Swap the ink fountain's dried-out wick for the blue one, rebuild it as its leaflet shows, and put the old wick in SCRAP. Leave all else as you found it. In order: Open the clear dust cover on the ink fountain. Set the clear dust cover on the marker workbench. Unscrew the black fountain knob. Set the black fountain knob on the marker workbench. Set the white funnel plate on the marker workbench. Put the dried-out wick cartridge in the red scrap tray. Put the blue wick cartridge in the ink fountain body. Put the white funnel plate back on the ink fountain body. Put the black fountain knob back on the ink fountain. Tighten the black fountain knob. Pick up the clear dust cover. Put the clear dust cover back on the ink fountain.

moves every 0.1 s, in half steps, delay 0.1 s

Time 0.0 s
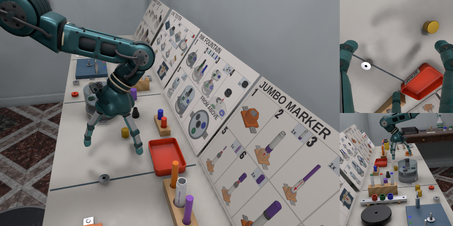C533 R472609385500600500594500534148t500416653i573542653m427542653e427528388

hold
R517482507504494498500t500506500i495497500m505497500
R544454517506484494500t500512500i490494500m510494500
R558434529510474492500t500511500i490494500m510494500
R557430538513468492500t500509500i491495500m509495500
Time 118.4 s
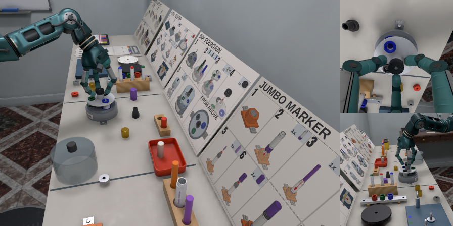C533 R445604444500600500400500491040t500472652i524514652m476514652e377557401

R501500498501434498500t500508500i493496500m507496500
R500500500500472500500t500502499i498499499m503498499
R500500500502490501500t500510496i487492494m514492494
R500500500502492501500t500504500i497499500m503498500
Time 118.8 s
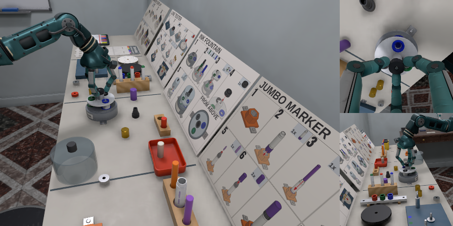C533 R445604444500600500408500460027t500478651i519511651m482511651e376557399

R500500500500494500500t500499501i503502501m498501501
R500500500500502500500t500506497i490494495m510494495
R500502500500542500500t500516491i477487486m523487485
R500502500499586502500t500523487i471483480m530483478
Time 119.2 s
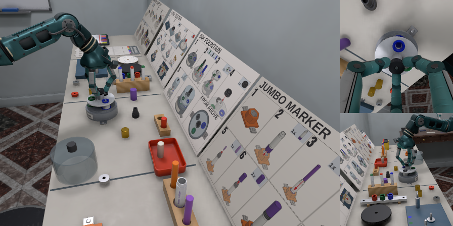C533 R445605444500600500405500469024t500479651i518510650m483510651e376557399

R500500500500606500500i473484482m529484480
R500498500500612500500
R500498500500612500500i474485483
R500498500498612499500
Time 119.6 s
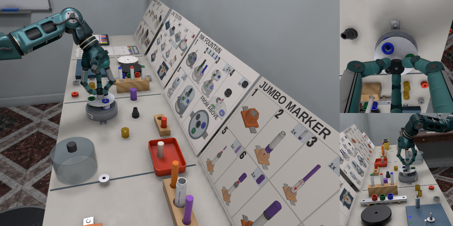C533 R445605444500600501408499538023t500480650i517510650m483510650e380555405

R500498500499612502500
R500498500499604502500
R500498500499564502500
hold
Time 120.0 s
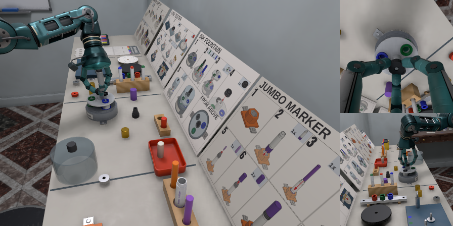C533 R445605444500600500460500592023t500480650i517510650m484509650e389549414

R500498500500504500500
hold
hold
R500498500500502500500t500516492i480488488m522487486
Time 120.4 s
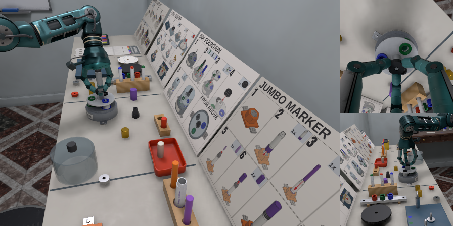C533 R445605444500600500464500593023t500480650i517510650m484509650e390548416

R500498500500504500500t500506498i493496497m508495497
R500498500500506500500t500499500i501500500m499500500
R498498499500500500500t500499500
R499500502500460500500t500499499i501501499m499501499
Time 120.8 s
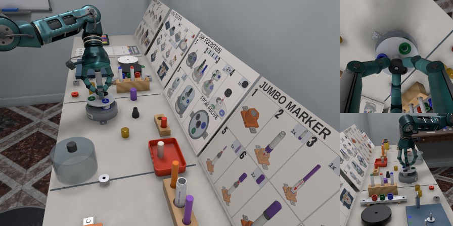C533 R445605444500600500467500594026t500478651i519511651m482510651e391548416

R499500502500416500500t500498499m499501499
R498500499500394500500i501501500
R499500497501390498500
R499500497501390498500
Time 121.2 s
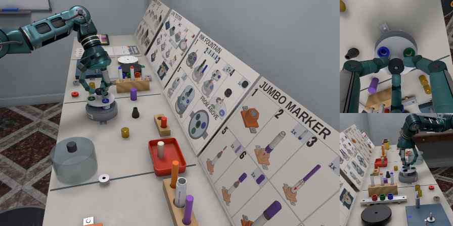C533 R445605444499600500419500558030t500476650i520512650m481511650e384552411

R498500499500390500500t500501500
R501500498500392500500t500499501i502501501m497502501
R501500498503398499500t500497502i501501502m498501502
R501500498503434499500t500503502i496498502m500500502
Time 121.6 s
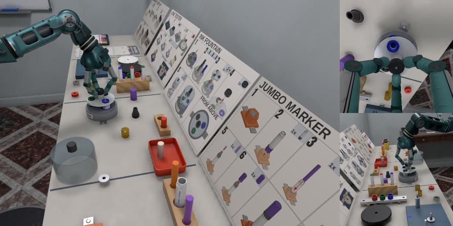C533 R445604444499600499402499482032t500476651i521512651m479512651e377557401

R500500500501472498500t500507501i498499501m502499501
R500500500501490498500t500504501i496498500m503498501
R500502500500492500500t500499500i499499499m504498500
R500502500499494502500m504497500
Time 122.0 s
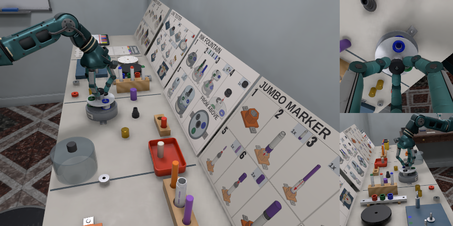C533 R445604444500600500409501459028t500479653i520511653m480511653e376557398

R500500500500502500500t500511495i488493494m511494494
R498500499500542500500t500519492i478487488m520488488
R500500500500586500500
R500500500500608500500t500519491i477487486m522487486
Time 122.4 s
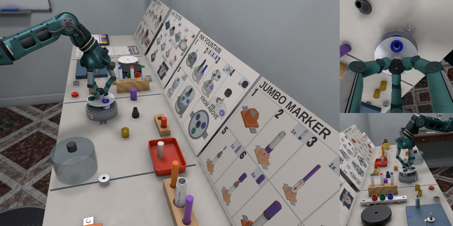C533 R445605444500600500401500487023t500480652i518510652m483510652e377557401

R500500500500612500500t500521490i475485484m525486484
R499500502499612502500t500523488i472484481m527484481
R499498502499612502500t500526486i469482478m530483478
R499498502499612502500
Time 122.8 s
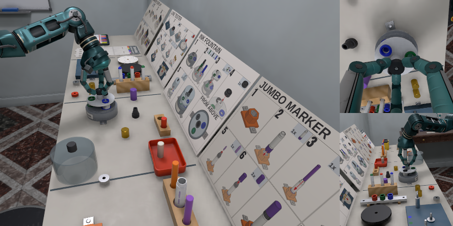C533 R445605444500600501417499556023t500481652i517510652m483510652e382554407

R499498502499604502500t500520490i476486485m523487485
R499498502497568501500t500507497i491495496m508495496
R499498502499530502500t500499500i501500500m499500500
R499498502500510500500t500499500
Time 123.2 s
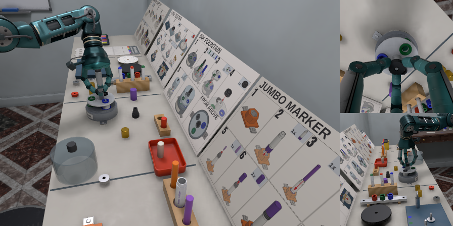C533 R445605444500600500466500594025t500479652i518511652m482510652e391548416

R500500500500498500500t500499500i501501500m499501500
R500500500502458501500t500498500i501501500m499501500
R499500502502416501500t500495500i504502500m495503500
R498500499500394500500t500494500i505503500
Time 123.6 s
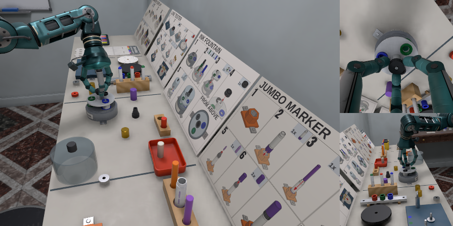C533 R445605444500600501448499586029t500477652i520512652m481511652e389549415

R498500499498390499500t500496500i504502500
R499500497501390498500
R501500498501390498500
R501500498501392498500
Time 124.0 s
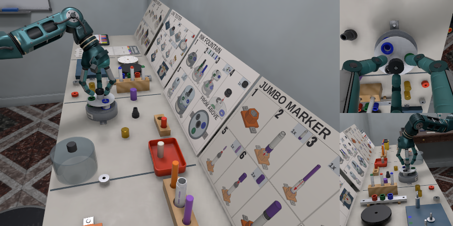C533 R445605444499600500401499511039t500472652i525514652m476514652e378556403

R500500500501400498500t500503500i498499500m502499500
R501500498501434498500t500508500i493496500m507496500
R501500498501470498500t500502499i497498499m503499499
R500500500502488501500t500510496i486492494m513492494
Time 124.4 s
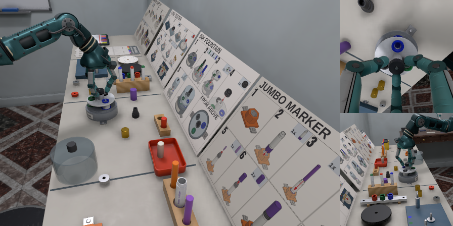C533 R445604444501600500408501461029t500477652i520512652m480511652e376557399

R500502500502494501500t500504500i497498500m503498500
R500500500500494500500t500498501i501501501m498501501
R500500500500502500500t500507497i488493494m511494495
R498502499499542502500t500517491i476486485m524486485
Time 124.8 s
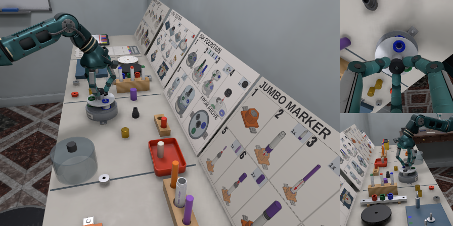C533 R445604444500600500409500457028t500478652i520511652m481511652e376557398

R500502500499586502500t500523487i470483479m530483479
R500500500500608500500i472484481m528484480
R500498500500612500500
R500498500500612500500
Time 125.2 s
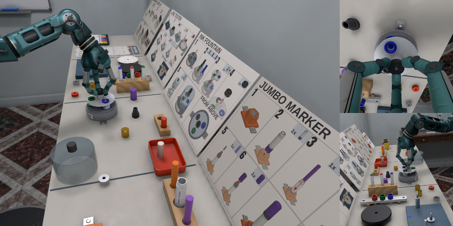C533 R445605444500600501404499529023t500480650i517510651m483510651e380555405

R500498500498612499500
R499498502497610501500
R500498500499604502500t500516492i479488487m522487486
R500498500500568500500t500506498i492496497m508495497
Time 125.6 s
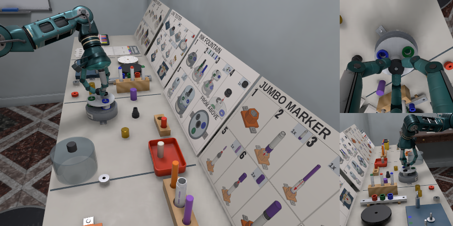C533 R445605444500600500455500589023t500480650i517510651m483510651e389549414

R500498500500528500500t500499500i501500500m499500500
R500498500500510500500t500499500
R500500500499500502500t500499499i501500499m499501499
R500500500501458503500t500498499i501501499m499501499
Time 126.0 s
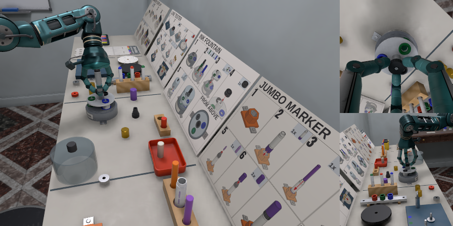C533 R445605444500600500467500594028t500478651i519511651m481511651e391548416

R501500503502414501500m499501500
R498500499501394498500t500498500i501501500
R498500499501392498500t500499500
R499500497501390498500t500500501i502501501m498501501
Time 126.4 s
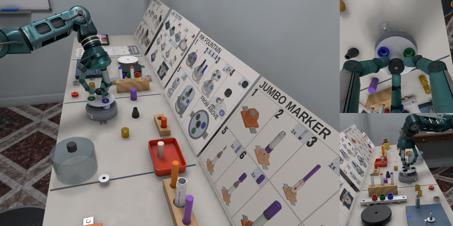C533 R445605444499600500413499550031t500475650i521512651m480512651e382554408

R501500498501390498500t500498501i503501501m497502501
R501500498501392498500t500497502i503502501m497502501
R500500500501398498500t500499501i500500501m501499501
R500500500501432498500t500506501i494497501m503498501
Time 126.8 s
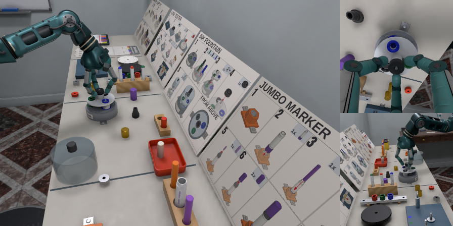C533 R445605444500600500404500473036t500473652i523513652m477513652e377557400

R501500498501472498500t500504500i492496500m504498500
R501500498500490500500t500504500i496498500m505497500
R500500500500494500500t500501500m501499499
R499500502500494500500t500508497i490494495m511494495
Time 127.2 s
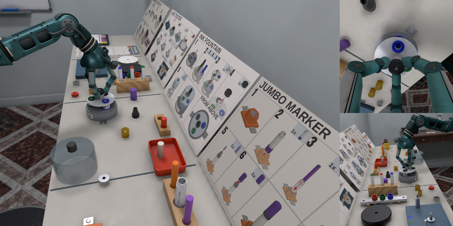C533 R445605444500600500409500459027t500478652i519511653m481511653e376557399

R500502500502502501500t500514494i482490490m517490490
R500500500502542501500t500518491i476486485m523487486
R500500500499586502500
R499500502499606502500t500518491i476486485m523487486
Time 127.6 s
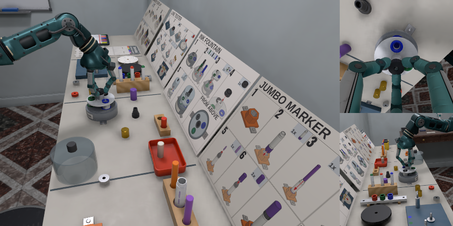C533 R445605444500600501403500478023t500480652i517510652m483510652e376557399

R499498502498612499500t500520489i474485482m526485483
R499498502498612499500t500523488i471483480m528484481
R500498500500612500500t500524486i470482478m529483479
R500498500500612500500
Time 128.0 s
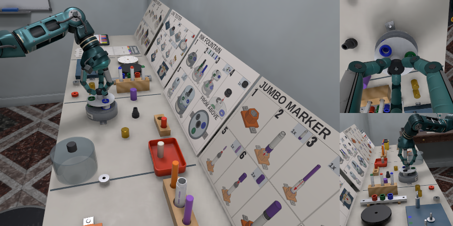C533 R445605444500600501424500565023t500480651i517510651m483510651e384553410

R499498502499604502500t500524487
R500498500499564502500
R500498500499524502500
hold
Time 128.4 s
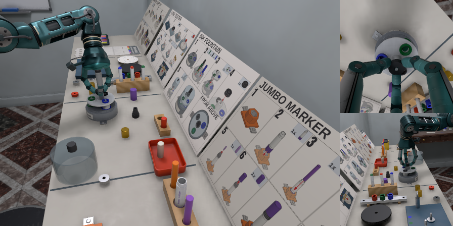C533 R445605444500600500464500593022t500481651i517510651m483510651e390549415

Rt500518491i476486485m523487486
Rt500516492i478487487m521488488
hold
R500498500500502500500t500509496i488493494m511494494
R500498500500504500500t500501500i499500500m501500500
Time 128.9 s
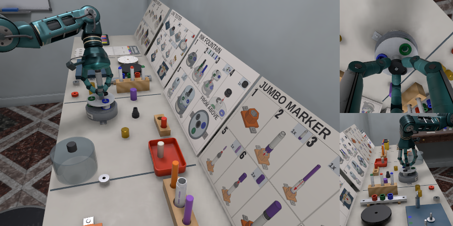C533 R445605444500600500464500593023t500480651i517510652m483510652e390548415

R500498500500506500500t500499500i501500500m499500500
R500498500500506500500t500499500i501500500m499501500
R500500500500486500500t500499499i501501499m499501499
R500500500500448500500t500498499i502501499m498501499
